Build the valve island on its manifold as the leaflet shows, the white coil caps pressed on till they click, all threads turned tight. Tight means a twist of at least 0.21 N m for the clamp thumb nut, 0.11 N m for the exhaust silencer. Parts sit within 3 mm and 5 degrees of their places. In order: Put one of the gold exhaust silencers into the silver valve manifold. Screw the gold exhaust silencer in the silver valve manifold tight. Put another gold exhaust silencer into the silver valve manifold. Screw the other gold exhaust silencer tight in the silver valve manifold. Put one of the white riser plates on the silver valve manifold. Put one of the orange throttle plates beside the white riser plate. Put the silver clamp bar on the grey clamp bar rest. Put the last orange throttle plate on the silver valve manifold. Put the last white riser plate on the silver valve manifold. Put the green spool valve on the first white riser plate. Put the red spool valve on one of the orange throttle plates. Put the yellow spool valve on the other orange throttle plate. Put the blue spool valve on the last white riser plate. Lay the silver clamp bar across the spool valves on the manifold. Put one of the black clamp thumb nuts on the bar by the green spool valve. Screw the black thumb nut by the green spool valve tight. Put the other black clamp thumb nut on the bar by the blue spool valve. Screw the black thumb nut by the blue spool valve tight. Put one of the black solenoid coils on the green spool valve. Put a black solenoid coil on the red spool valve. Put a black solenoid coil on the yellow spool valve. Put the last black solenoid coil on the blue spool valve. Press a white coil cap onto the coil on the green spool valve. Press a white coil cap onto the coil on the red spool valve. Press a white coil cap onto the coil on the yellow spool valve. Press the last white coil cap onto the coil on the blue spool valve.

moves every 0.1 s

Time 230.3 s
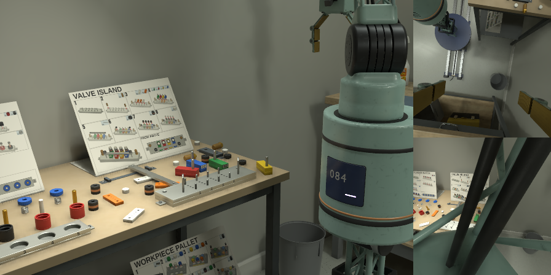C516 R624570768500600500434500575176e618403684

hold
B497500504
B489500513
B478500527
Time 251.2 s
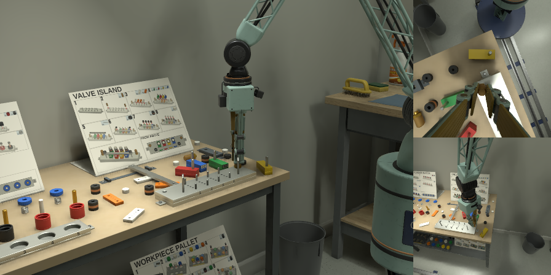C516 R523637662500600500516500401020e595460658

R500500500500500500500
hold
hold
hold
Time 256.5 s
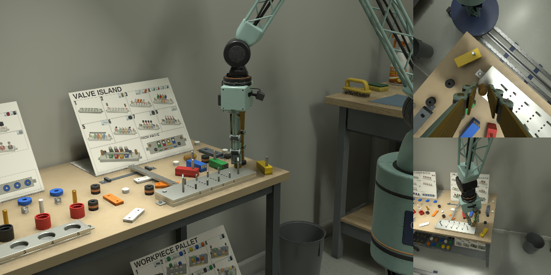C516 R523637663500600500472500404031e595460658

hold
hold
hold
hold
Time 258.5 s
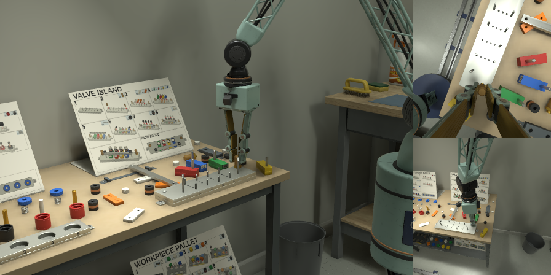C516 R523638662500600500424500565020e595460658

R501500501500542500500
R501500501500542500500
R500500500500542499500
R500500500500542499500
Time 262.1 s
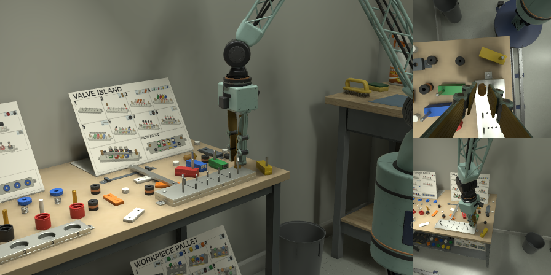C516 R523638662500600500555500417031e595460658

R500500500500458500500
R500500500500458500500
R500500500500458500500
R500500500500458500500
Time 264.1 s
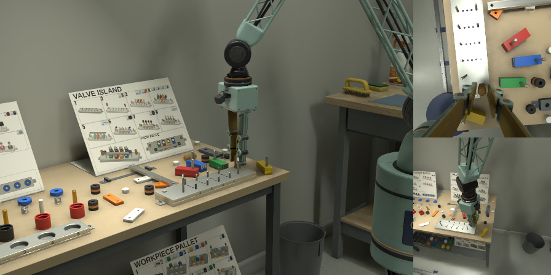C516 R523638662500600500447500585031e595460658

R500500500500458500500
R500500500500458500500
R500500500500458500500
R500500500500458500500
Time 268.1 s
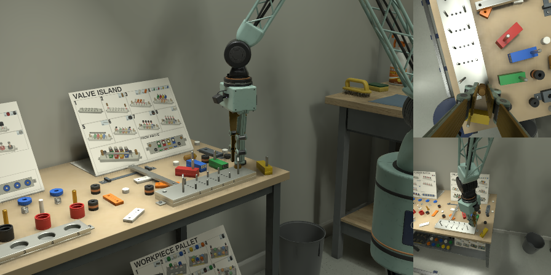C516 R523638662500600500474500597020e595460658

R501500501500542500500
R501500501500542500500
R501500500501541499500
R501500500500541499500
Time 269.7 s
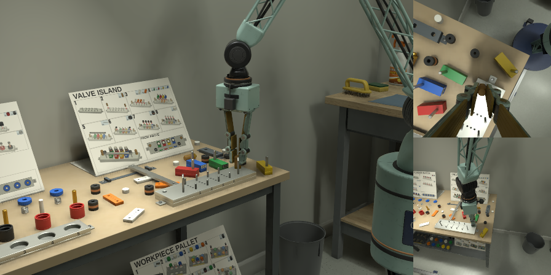C516 R523638662500600500580500440020e595460658

R500500500499542500500
R500500500500541500500
R500500500500541500500
R500500500500540500500
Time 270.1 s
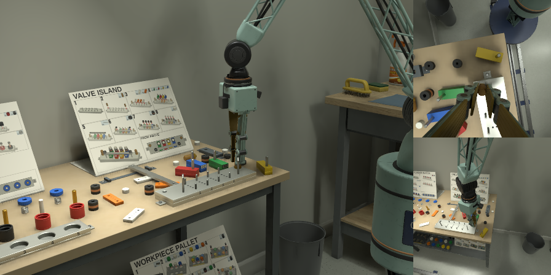C516 R523638662500600500531500405020e595460658

R500500500500526500500
R500500500500510500500
hold
hold
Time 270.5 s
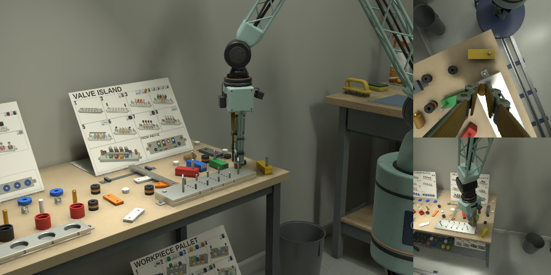C516 R523638662500600500515500401020e595460658

R500500500500500500510
hold
hold
hold
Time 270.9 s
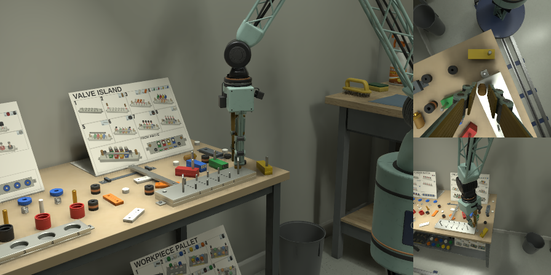C516 R523638662500600500515500401031e595460658

R500500500500498500500
R500500500500485500500
R500500500500469500500
R500500500500461500500
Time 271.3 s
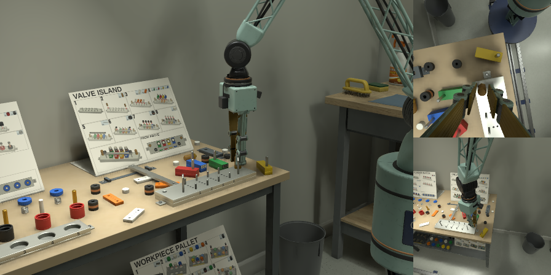C516 R523638662500600500544500410031e595460658

R500500500500459500500
R500500500500459500500
R500500500500459500500
R500500500500459500500
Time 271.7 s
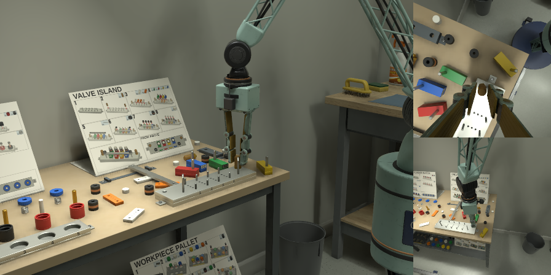C516 R523638662500600500587500451031e595460658

R500500500500459500500
R500500500500460500500
R500500500500459500500
R500500500500459500500
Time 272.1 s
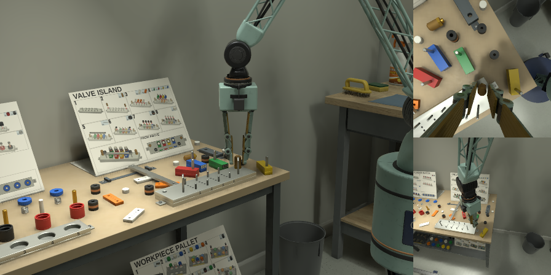C516 R523638662500600500600500510031e595460658

R500500501500459500500
R500500501500460500500
R500500500500460500500
R500500499500459500500
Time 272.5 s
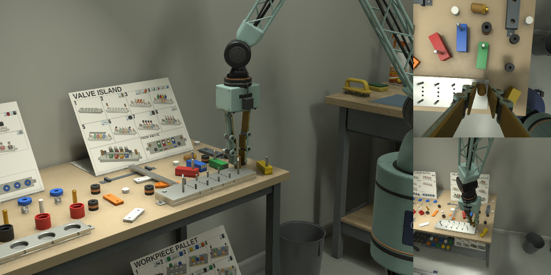C516 R523638662500600500576500564031e595460658

R500500500500459500500
R500500500500459500500
R500500500500467500500
R500500500500483500500
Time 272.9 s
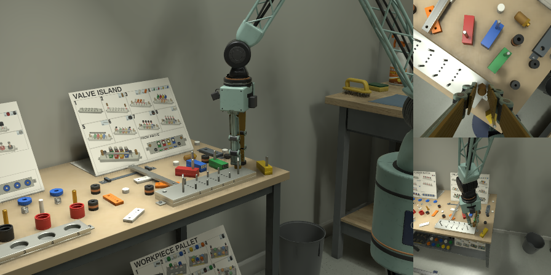C516 R523638662500600500534500594031e595460658

hold
hold
R500500500500501500469
hold
hold
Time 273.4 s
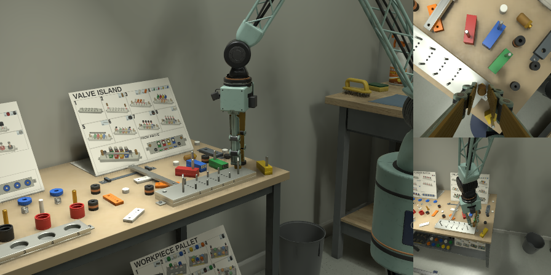C516 R523638662500600500533500594026e595460658

hold
hold
hold
R501500500501501500500
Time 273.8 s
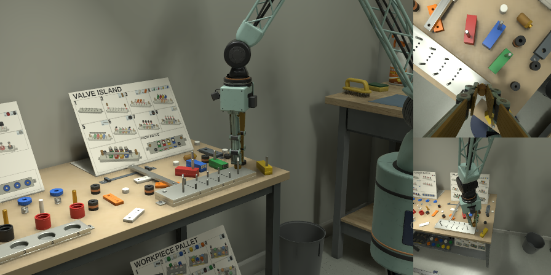C516 R523638662500600499533501594020e595460658

R501500500501515500500
R501500500500532500500
R500500500500541499500
R500500500500543499500
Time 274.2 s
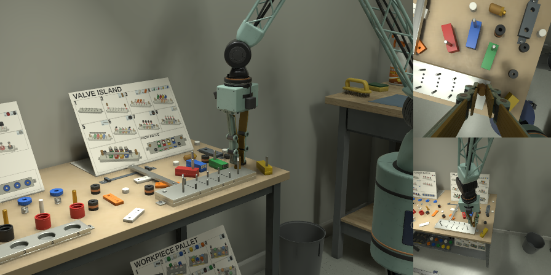C516 R523638662500600500566500575020e595460658

R500500500500543500500
R501500501500543500500
R500500500500542500500
R501500500500542500500
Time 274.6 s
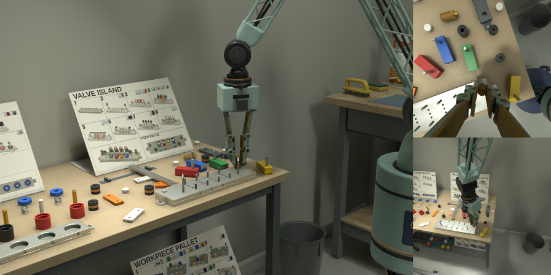C516 R523638662500600500599500514020e595460658

R500500500500542500500
R500500501499543500500
R500500501500543500500
R500499500500543500500
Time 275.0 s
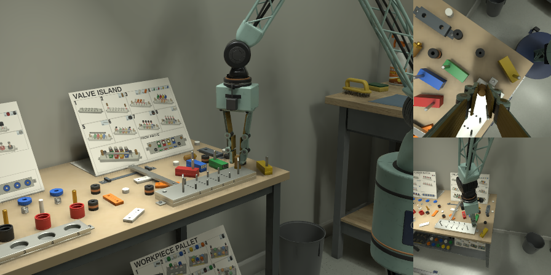C516 R523638663500600500592500461021e595460658

R500499499500543500500
R500500500500543500500
R500500500500533500500
R500500500500517500500
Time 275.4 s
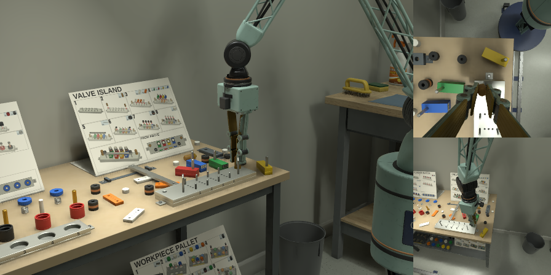C516 R523638662500600500553500415021e595460658

hold
hold
R499500500500500500512
hold
hold
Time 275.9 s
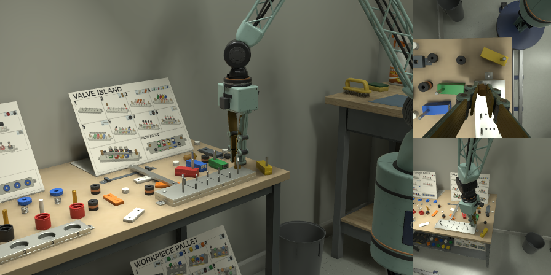C516 R523638662500600500552500415021e595460658

hold
R501498500
R500491500
R497482502
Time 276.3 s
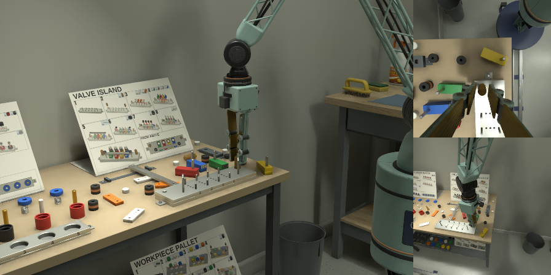C516 R523637662500600500552500415033e596459658

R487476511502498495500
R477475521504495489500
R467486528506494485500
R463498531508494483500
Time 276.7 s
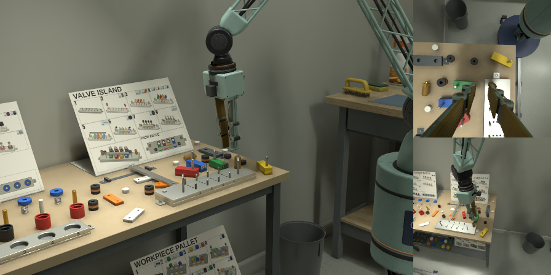C516 R515627670512599504557497418033e591462659

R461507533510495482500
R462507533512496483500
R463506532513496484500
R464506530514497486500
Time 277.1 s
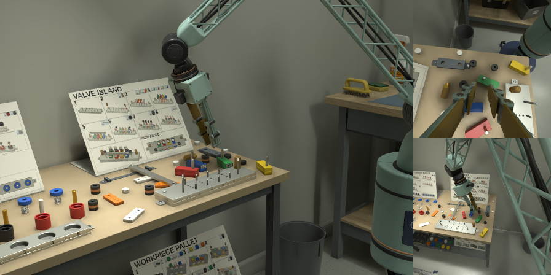C516 R499629683535592518560493421033e565481661

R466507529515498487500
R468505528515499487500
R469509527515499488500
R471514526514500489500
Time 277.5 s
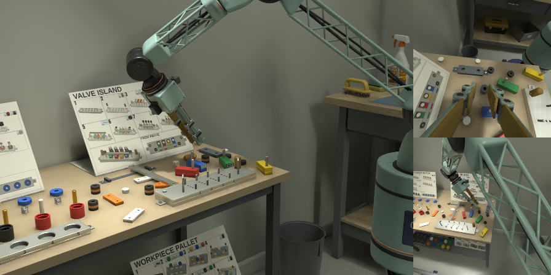C516 R487630693549581532560495420033e545503660

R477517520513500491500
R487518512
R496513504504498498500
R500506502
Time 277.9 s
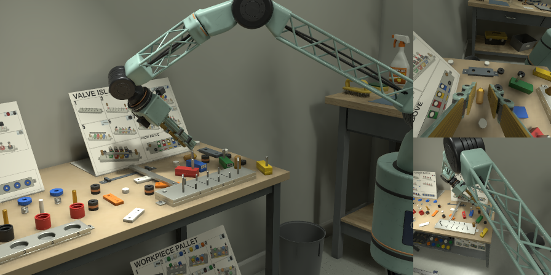C516 R479636700557571540558499419033e534519660

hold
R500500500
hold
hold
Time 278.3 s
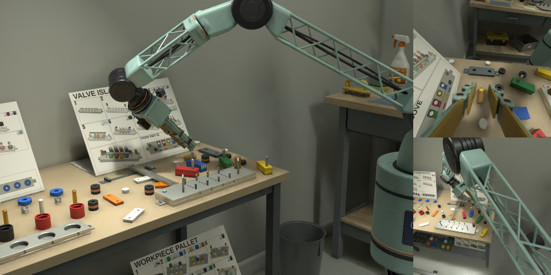C516 R479637700557571542560499420033e534519660

R500504500501500500500
R500510500
R500518500
R500521500
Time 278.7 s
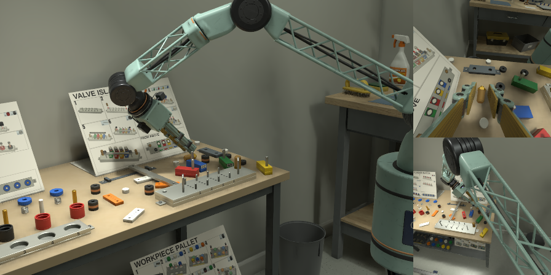C516 R479641700557570542560500420033e533522659

R500519500
R500513500
R500506500
hold
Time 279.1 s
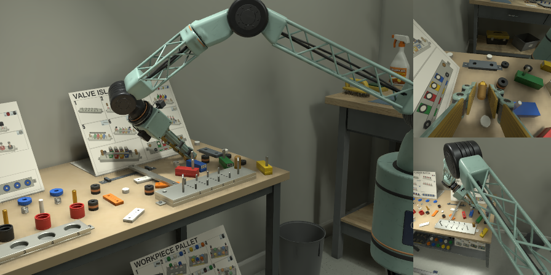C516 R479647700557570543560500420033e531525660

hold
hold
R500500500500501500467
hold
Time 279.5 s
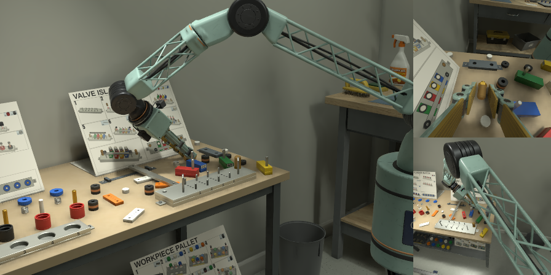C516 R479647700557570542560500420033e531525660

R500500500500500500500
hold
hold
hold
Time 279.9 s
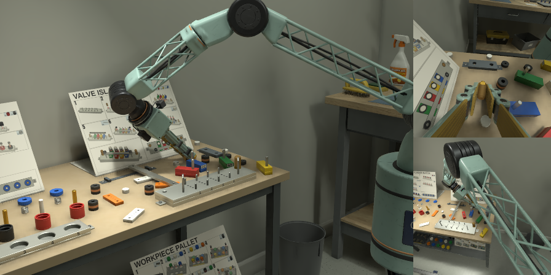C516 R479647700557570542559500419020e531525660

R500495500
R500486500
R500471497
R499455493
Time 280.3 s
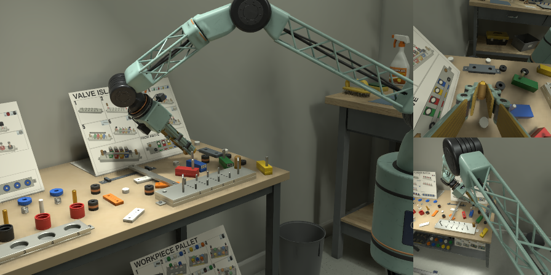C516 R479639700557571542560500420020e533521659

R498455486494498498500
R495469478485494495500
R494487470477491492500
R493498462472489491500
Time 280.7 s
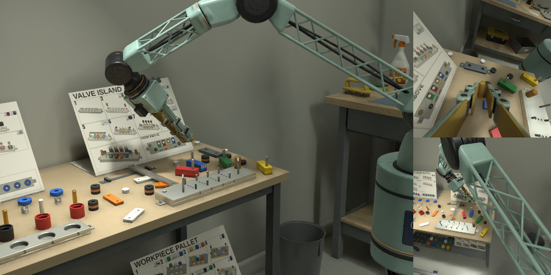C516 R477627689557576531567478429020e537515658

R492503456468487493500
R492504453467486495500
R492504452466486497500
R491505452466486499500
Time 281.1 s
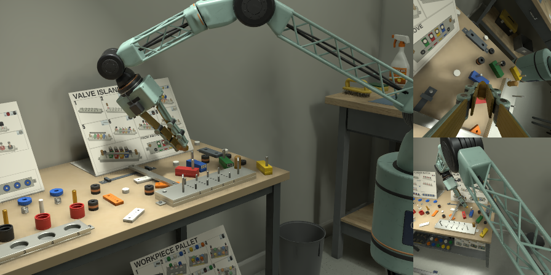C516 R474628672558580512576451458020e535517658

R491505453466487502500
R491504452466486504500
R491504452465486506500
R491504452466486507500
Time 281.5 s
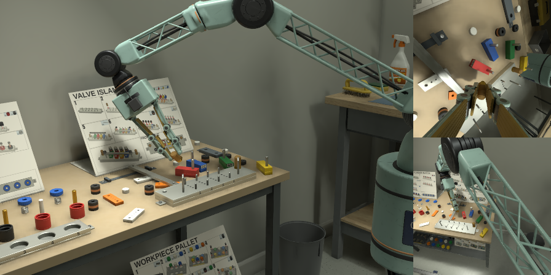C516 R470629649555582484584446508020e534519658

R491504453467486509500
R490504453468487512500
R490504453468487514500
R491504452468487515500
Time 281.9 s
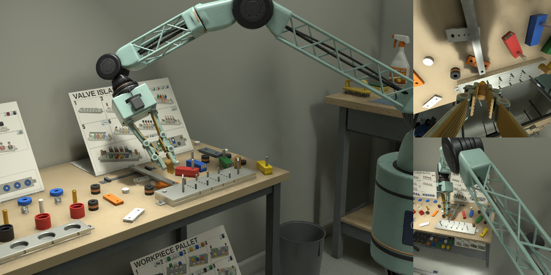C516 R466631630548578460584471546020e534519659

R492506457472489515500
R493511467477492513500
R495514479484495509500
R498515490
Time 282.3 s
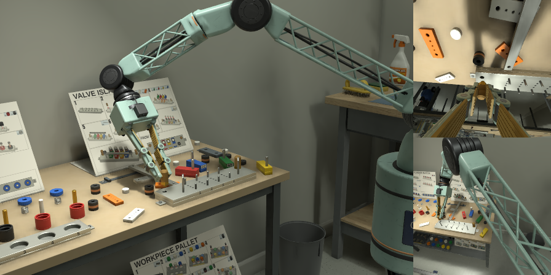C516 R464635617543571445580499560020e533521659

R499511497
R500506500500501501500
hold
hold
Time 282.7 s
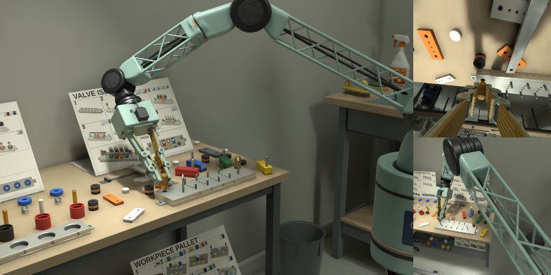C516 R464637617542571444580500559020e533522660

hold
hold
R500501500
R500502500
R500504500
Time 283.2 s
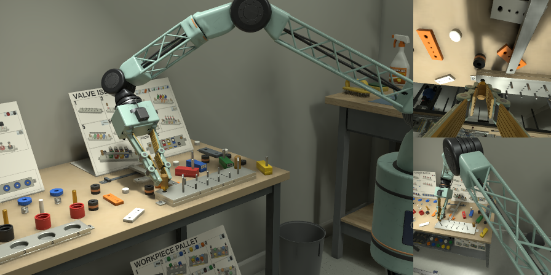C516 R464637617542571444580500559020e533522659

R500504500
R500505500
R500504500
hold
